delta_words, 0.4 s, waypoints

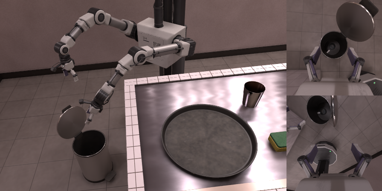R -526 842 1219, 0 100 0, -77 0 64, 96. L -423 1023 1032, -59 81 1, -8 -7 99, 80. Camera 1643, -4 64 77, 100 6 0

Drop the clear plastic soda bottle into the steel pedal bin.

R right 0 tipaway 0 L left 2 down 1 near 1
